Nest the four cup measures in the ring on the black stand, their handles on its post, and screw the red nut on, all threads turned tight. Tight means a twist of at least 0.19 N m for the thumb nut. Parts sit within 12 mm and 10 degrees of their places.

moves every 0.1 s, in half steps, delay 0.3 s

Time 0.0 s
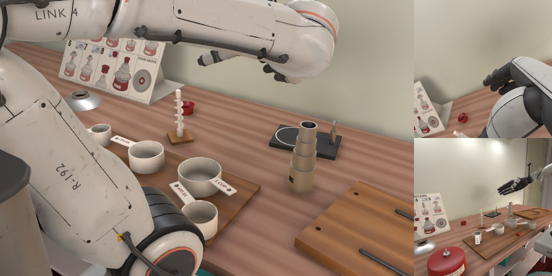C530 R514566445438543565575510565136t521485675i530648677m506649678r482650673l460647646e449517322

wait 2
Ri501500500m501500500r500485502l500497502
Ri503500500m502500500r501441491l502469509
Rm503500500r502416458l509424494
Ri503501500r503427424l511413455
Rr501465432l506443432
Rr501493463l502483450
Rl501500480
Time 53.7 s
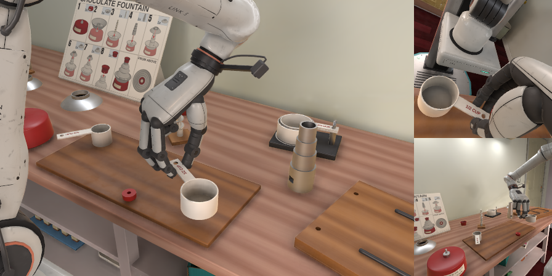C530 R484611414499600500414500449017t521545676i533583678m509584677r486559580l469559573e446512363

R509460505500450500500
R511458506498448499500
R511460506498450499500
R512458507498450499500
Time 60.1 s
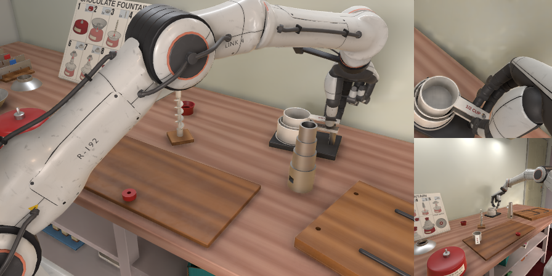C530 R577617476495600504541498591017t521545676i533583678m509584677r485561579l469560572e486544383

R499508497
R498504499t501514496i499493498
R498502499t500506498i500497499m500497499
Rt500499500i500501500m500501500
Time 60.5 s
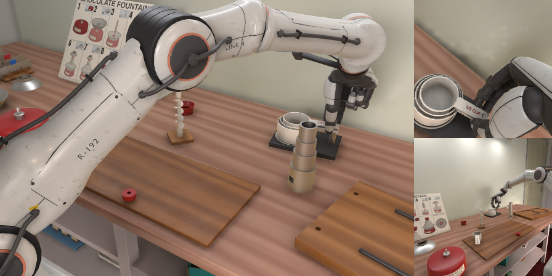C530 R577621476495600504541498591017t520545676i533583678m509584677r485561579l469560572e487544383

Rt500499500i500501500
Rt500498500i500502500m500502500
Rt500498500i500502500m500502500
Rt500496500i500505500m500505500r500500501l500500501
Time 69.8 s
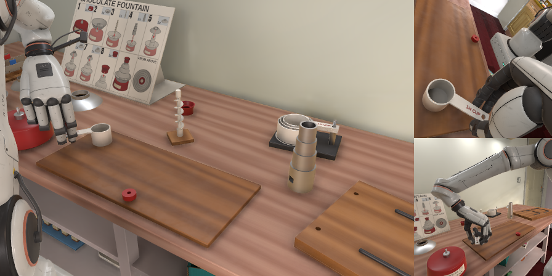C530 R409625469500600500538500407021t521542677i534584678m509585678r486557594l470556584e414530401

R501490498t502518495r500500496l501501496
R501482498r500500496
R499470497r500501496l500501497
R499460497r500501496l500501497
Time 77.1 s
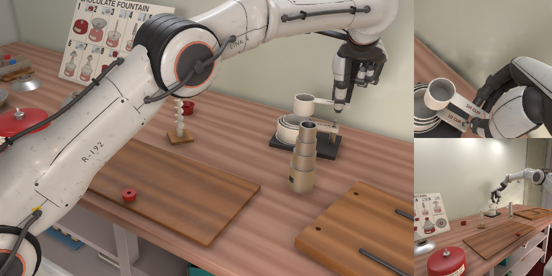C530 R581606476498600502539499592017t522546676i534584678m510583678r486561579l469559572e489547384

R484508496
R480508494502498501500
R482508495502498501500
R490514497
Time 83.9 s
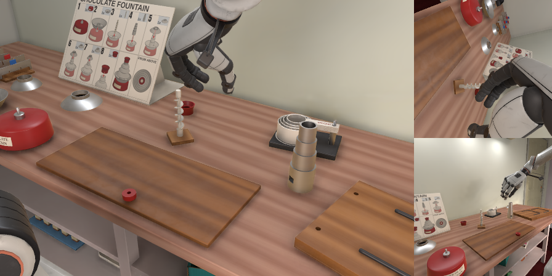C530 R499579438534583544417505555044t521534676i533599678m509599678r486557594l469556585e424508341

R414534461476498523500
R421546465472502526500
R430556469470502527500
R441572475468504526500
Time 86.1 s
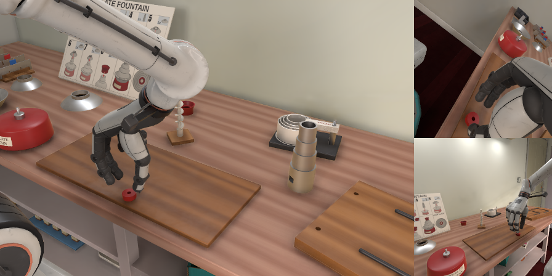C530 R457623418500600500415500553044t522534676i533599678m509599678r486557594l469556585e426508342

hold
R502508501
R503518499
R503524499
R502522501
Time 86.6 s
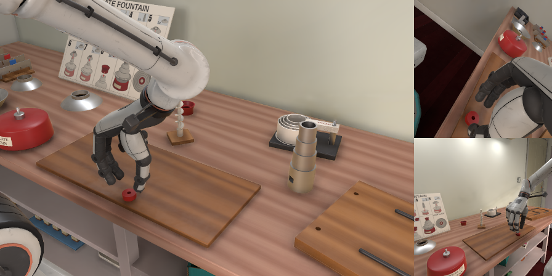C530 R457624418500600500415500553044t522534676i533599678m509599678r486557594l469556585e426508342

R502520501
R501516498
R501512498
R500508500
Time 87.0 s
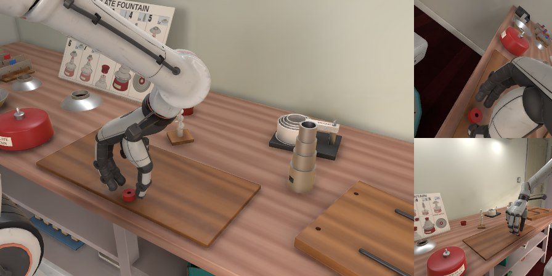C530 R458628419500600500415500553044t522534676i533599678m509599678r486557594l469556585e428508344

hold
hold
Rt500502500i500498500m500498500
Rt500505500i500496500m500495500
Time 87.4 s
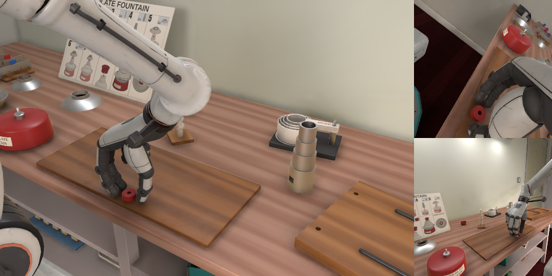C530 R458631419500600500415500553044t522534676i533599678m509599678r486557594l469556585e430508346

hold
Rt500504500i500496500m500495500
Rt500503500i500496500m500495500
Rt500503500i500496500m500495500
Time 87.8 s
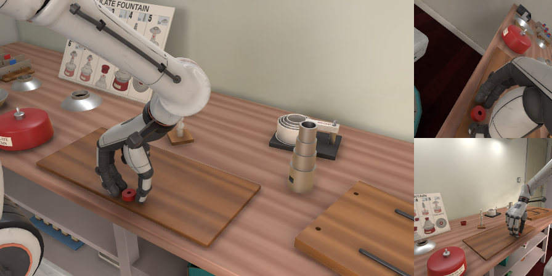C530 R458631419500600500415500553038t522537676i533596678m509596678r486557594l469556585e430508346

Rt500503500i500496500m500495500
Rt500504500i500496500m500495500
Rt499504500i500496500m500495500
Rt499500500i500496500m500499500
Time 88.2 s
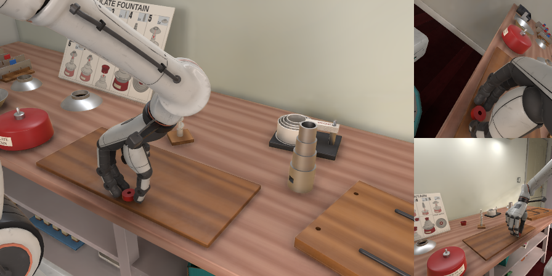C530 R458631419500600500415500553029t522541676i533592678m508590678r486557594l469556585e430508346

Rt499499500i500496500m500501500
Ri500495500
Rt500505499i500499500m500498499
Rt501512497i499497499m500494498r500500497l501500497
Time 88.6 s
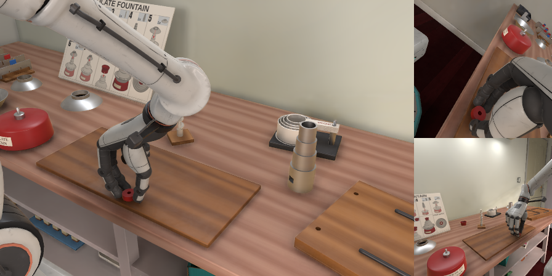C530 R458631419500600500415500553024t521542677i533587678m508587678r486557594l469556585e430508346

Rt502513497r500500496l501501496
R501492498i499496498m500494498r500500496
R501482498t501513497i499494498r500500496l501501496
R500470500t501512497r499500496
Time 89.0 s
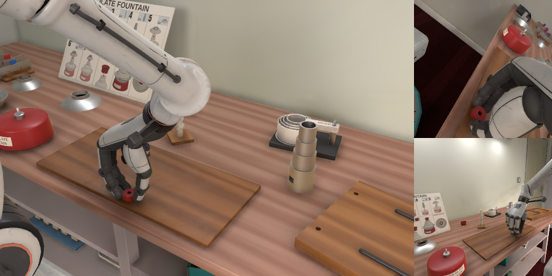C530 R458631419500600500415500553022t521543676i533586678m509586678r486557592l470556583e430508346

R500460500r499500496l501501497
R500440500m500494497r500501496l500501497
R501424498t500513497m500493497r500501496l500501497
R503416499t501515496i499493498m500492497r500501496l500501497
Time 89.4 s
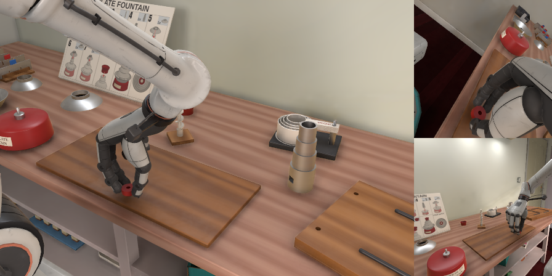C530 R458627419500600500415500553021t522544676i533586678m509586678r486557587l470557579e428508344

R502416501t501517495i499492497r500501496l500501497
R502414501t501518495i499491497m499491497l500501497
R500416500r499502498
R500416500t501517495
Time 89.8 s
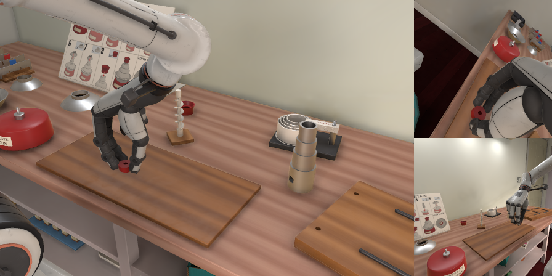C530 R458610418500600501415500553021t522544676i533586678m509586678r486558583l469558575e422508338

R502414501
R502416501r500502499
R503422499
R501450498
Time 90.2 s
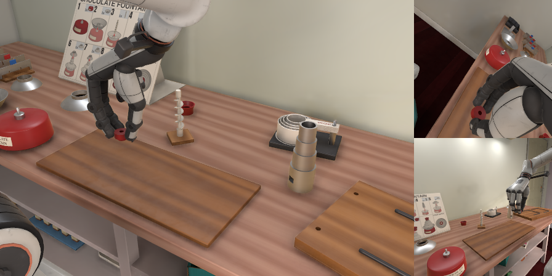C530 R458592418500600501415500553020t522544676i534586678m508585678r486560580l469559573e418509334

hold
hold
R502500501
hold
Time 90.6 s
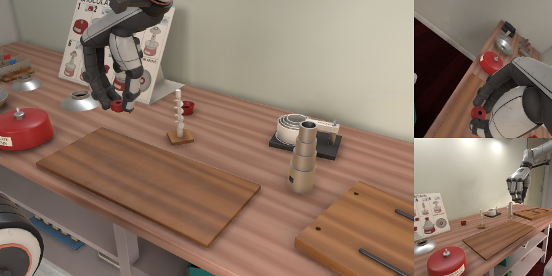C530 R458579418500600501415500553020t522544676i534586678m508585678r486561579l469559572e416509332

B503494500
B507483500
B513471500
B517461500
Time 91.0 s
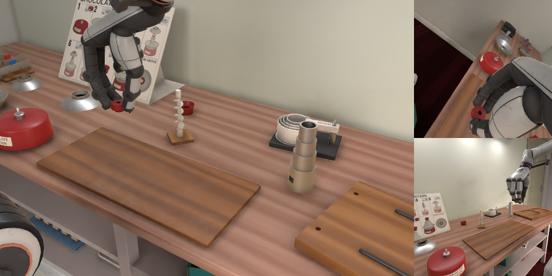C530 R458579418500600500415500553020t522544676i534586678m508585678r486561579l469559572e417509333

Rt500511497i499495498m500494497 B521452500
B523446500
B525442500
B525442499
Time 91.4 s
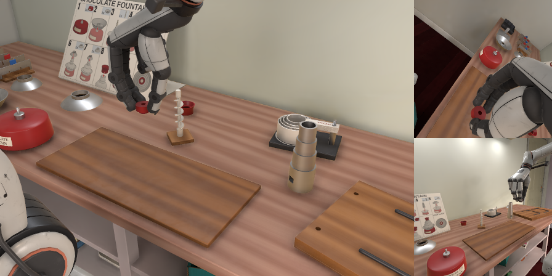C530 R473579416500600500415500553020t522544676i534586678m508585678r486561579l469559572e429509331

B525443499
B524447500
B520455500
B516463500
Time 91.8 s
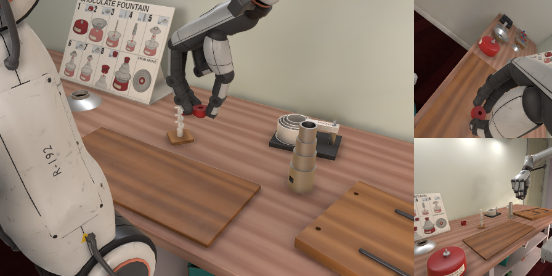C530 R500579412500600500415500553021t522544676i534586677m508585678r486561579l469559572e455509327

B512473500
B507484500
hold
hold
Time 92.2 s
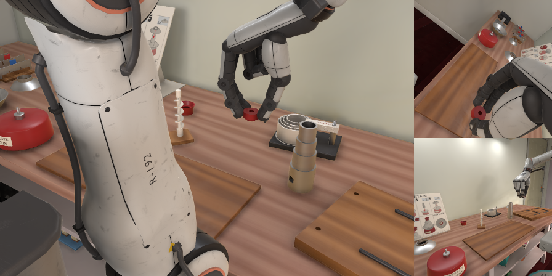C530 R520579409499600500415500553021t522544676i534586677m508585678r486561579l469559572e477509324

hold
hold
hold
R517500518505496498500
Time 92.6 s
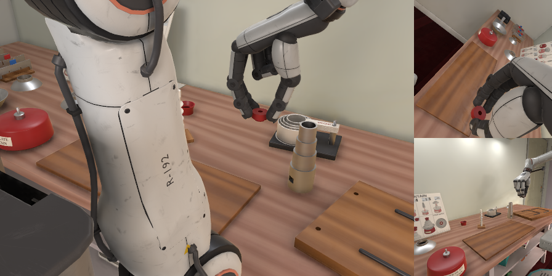C530 R522579409500600500415500553021t522544676i534586677m508585678r486561579l469559572e481509323

R537500541511494497500
R551500557515488492500
R558500565523482487500t499514496i499494498m500493497
R554500563526480482500t500516496i499493498m500492497
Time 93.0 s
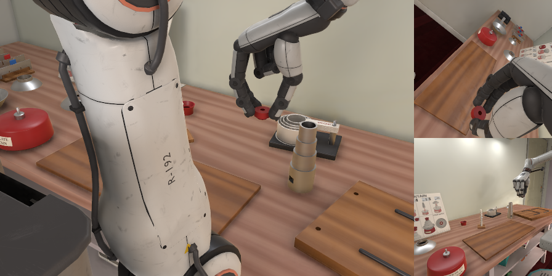C530 R525579412501600503414499551021t522544676i534586677m508585678r486561579l469559572e482509324

R548502553525480479500t500517495i498492498m500491496
R543500551523478478500
R545500551521476477500
R550500559520476476500
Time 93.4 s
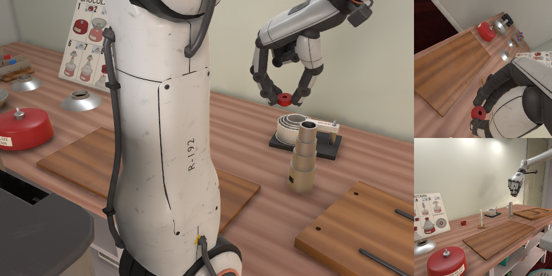C530 R537579426509598518408501540020t521544676i534586677m509586678r486561579l469559572e491508333

R557500567514478478500
R563500573505484487500
R564500575496492495500
R559500568491498504500
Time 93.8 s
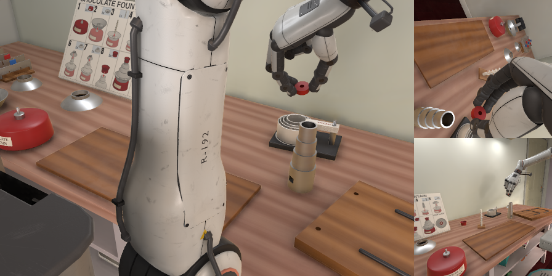C530 R548579439520592534404512524020t521544676i533586678m509585677r486561579l469559572e497508339

R551500561488502509500
R546504554485508510500
R541508550484512512500
R541514547483514514500
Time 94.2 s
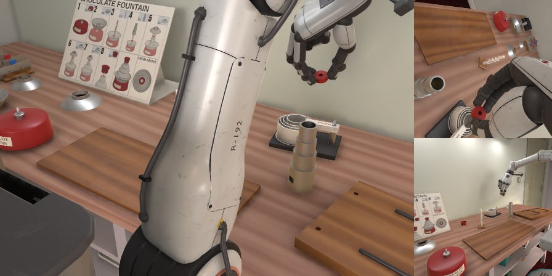C530 R561579455518593531402513518020t521544676i533586678m509585677r486561579l469559572e511513355

R540520544483516514500
R536530542484518512500
R533538540485518510500
R532556538485516510500
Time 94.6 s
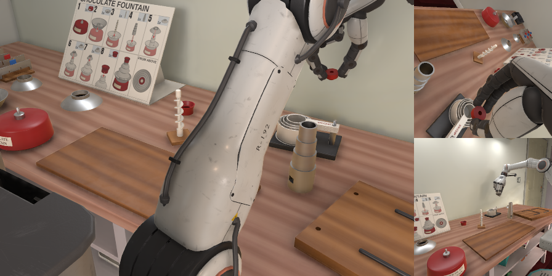C530 R570582465510598517403505524020t521544676i533586678m509585677r486561579l469559572e527525373

R529570534486514509500
R522576523490508506500
R511566513496502503500
R506550506
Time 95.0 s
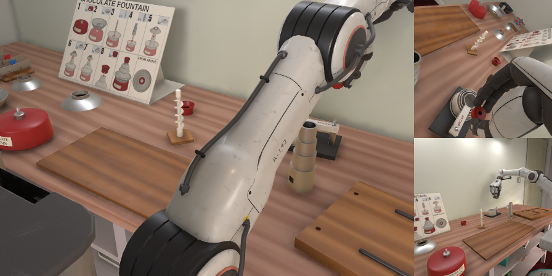C530 R577592473502600504407501536020t521544676i533586678m509585677r486561579l469559572e539543387

R504534502501498498500t501515496i499493498m500492497
R501516498t501517495i499492497m500491496
R499504497500500500500t500511497i499495498m500494497
Rt500512497i499494498m500493497
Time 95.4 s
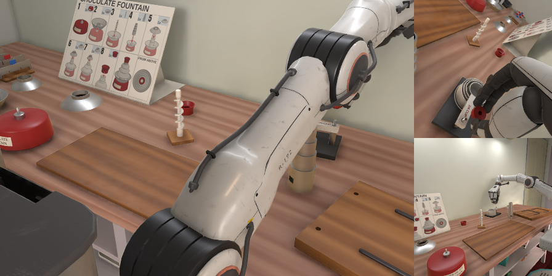C530 R579606476500600500407500537020t521544676i533586678m509585677r486561579l469559572e544554392

Ri499495499m500494498
hold
hold
R498496499
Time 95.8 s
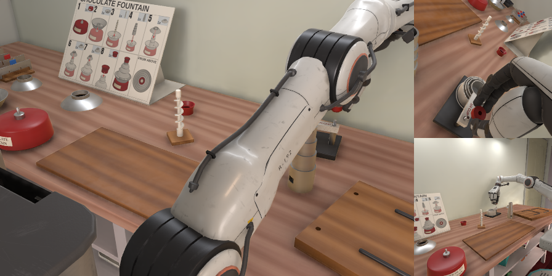C530 R579607476500600500407500537021t521544676i533586677m509586677r486561579l469559572e544554392

R497496496
hold
hold
hold
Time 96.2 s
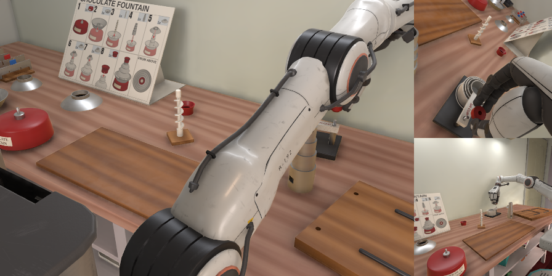C530 R579607476500600500407500537021t521544676i533586678m509586678r486561579l469559572e544554392

R501504494504500502500
R501510489504500505500
R502512488504500505500
R501512489504500505500
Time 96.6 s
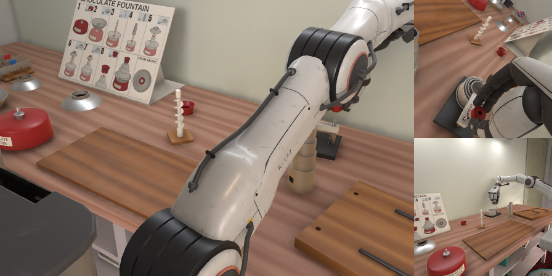C530 R579607476500600500407500537021t521544676i533586678m509586678r486561579l469559572e544554392

R500512491t501512497m499493497
R500510496
hold
hold
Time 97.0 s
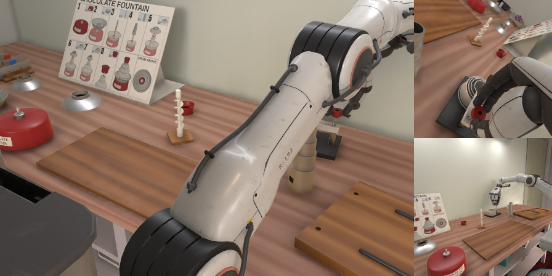C530 R579610474496600503407496537021t521544676i533586678m509586678r486561579l469559572e544551390

hold
R498502499498500499500
R498506499496500498500
R498506499
R497504501
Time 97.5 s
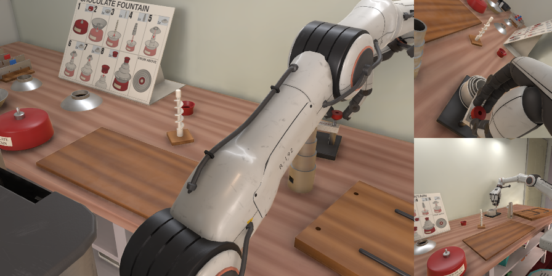C530 R580611474496600503407496537021t521544676i533586678m508586678r486561579l469559572e544551389

R498504499
R498506499
R499508497
R499510497
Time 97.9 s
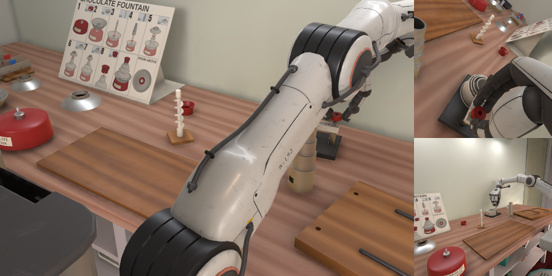C530 R579613474497600501407497537021t521544676i533586678m508586678r486561579l469559572e544552390

R499508497
R499506497
hold
Rt502513497i499494498m500492497
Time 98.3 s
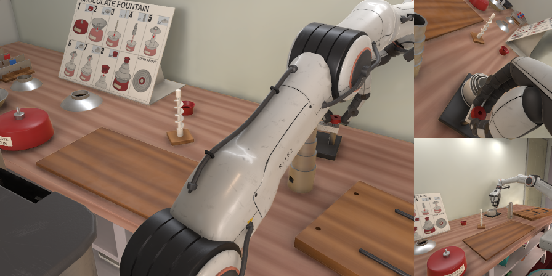C530 R579615474497600501407497537021t521544676i533586678m508586678r486561579l469559572e544552390

Rt502515496i499493498
Rt502517495i499492497m500491496
R499502497500502500500
R499502497500518500500t502516496i499493498
R499502497500538500500t502515496
R499502497500554500500
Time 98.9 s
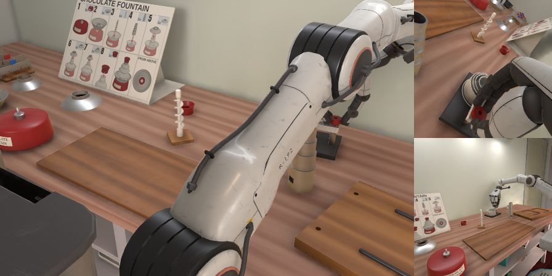C530 R579615474497600502407497537020t521544676i534586678m509585677r486561579l469559572e544551390

R499502497500568500500t501514496m500492497
R497500496503574499500i499494498
R498500495504578497500
R498500495504576497500m499493497
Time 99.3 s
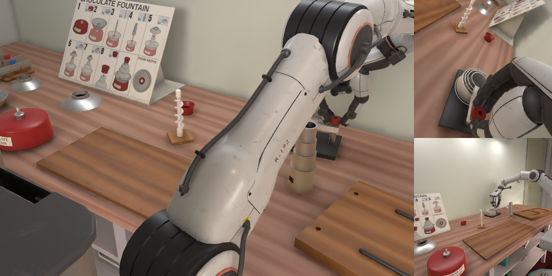C530 R579615474497600501423497563020t522544676i534586678m509585677r486561579l469559572e540542384

R497498496501572498500
R497498496501568498500
R499498497502564496500
R497496496502558496500
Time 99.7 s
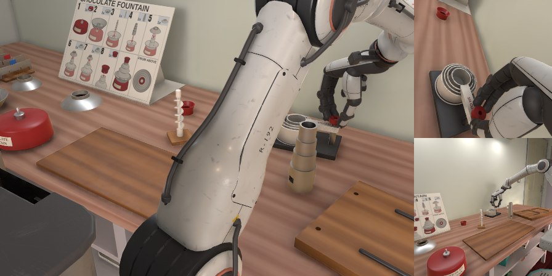C530 R579615474498600502469497595020t521544676i534586678m509586677r486561579l469559572e529526372

R497496496502550496500
R498496499502544496500t502513497
R498496499501540498500
R498496499501538498500
